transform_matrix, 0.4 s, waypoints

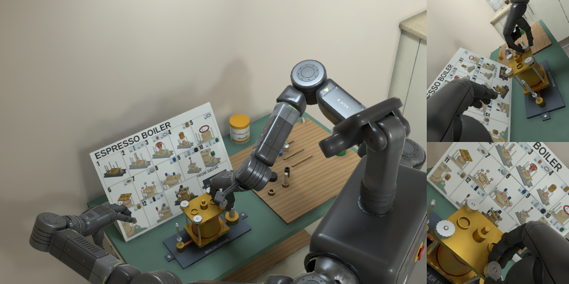R 443 -86 153, 3 -1 -100, 97 -25 3, 19, tips 15 29 125, 24 63 126, 6 63 126, -10 40 66, -21 39 59. L 596 195 208, -4 -28 -96, 10 95 -28, 96, tips 15 12 123, 21 -106 124, 4 -106 125, -13 -107 122, -28 -104 102. Base. Camera -147 727 1281, 45 -60 -66, -83 -56 -6
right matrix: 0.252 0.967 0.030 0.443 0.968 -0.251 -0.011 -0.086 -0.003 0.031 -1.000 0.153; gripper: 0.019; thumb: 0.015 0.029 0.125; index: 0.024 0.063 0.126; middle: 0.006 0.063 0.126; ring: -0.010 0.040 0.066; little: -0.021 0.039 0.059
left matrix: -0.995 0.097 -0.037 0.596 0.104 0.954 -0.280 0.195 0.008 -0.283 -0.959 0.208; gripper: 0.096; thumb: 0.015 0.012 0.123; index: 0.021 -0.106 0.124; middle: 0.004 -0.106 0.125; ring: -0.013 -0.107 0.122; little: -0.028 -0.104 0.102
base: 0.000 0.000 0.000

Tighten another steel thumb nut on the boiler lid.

right matrix: 0.484 0.875 0.024 0.443 0.875 -0.483 -0.018 -0.086 -0.004 0.030 -1.000 0.153; gripper: 0.000; thumb: 0.018 0.061 0.111; index: 0.021 0.048 0.120; middle: 0.005 0.049 0.119; ring: -0.010 0.040 0.063; little: -0.021 0.039 0.057
left matrix: -0.995 0.089 -0.035 0.597 0.095 0.955 -0.281 0.195 0.008 -0.283 -0.959 0.208
